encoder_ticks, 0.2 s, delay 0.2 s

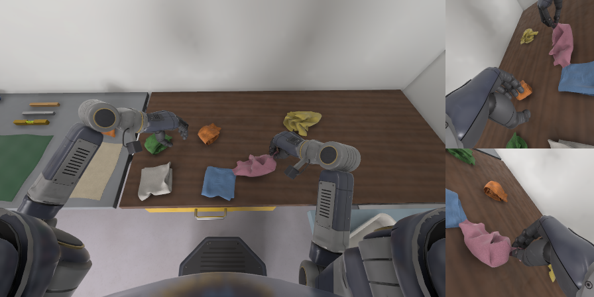R joints 94 5 -83 117 33 -80 -36, 433 -186 913, 15 7 -99, 84 51 16, 0, tips 15 41 125, 22 53 126, 6 52 126, -13 47 122, -28 49 109. L joints 67 50 -77 107 74 -70 -28, 454 154 972, 8 -12 -99, -55 83 -15, 36, tips 15 -22 124, 21 -72 125, 4 -72 125, -12 -73 122, -28 -74 109. Torso joints 622. Base. Head 0 57. Camera 102 1 1470, 54 0 -84, 0 -100 0
3121,2103,1109,3379,2425,1143,1636,0,15,41,125,22,53,126,6,52,126,-13,47,122,-28,49,109,2810,2614,1170,3264,2887,1251,1727,36,15,-22,124,21,-72,125,4,-72,125,-12,-73,122,-28,-74,109,622,0,0,2048,2047,2701

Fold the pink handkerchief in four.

3058,2311,1157,3361,2615,1186,1703,0,21,81,102,19,30,115,5,40,120,-13,47,122,-28,49,109,2810,2614,1170,3264,2887,1251,1727,36,15,-22,124,21,-72,125,4,-72,125,-12,-73,122,-28,-75,109,622,0,0,2048,2047,2701
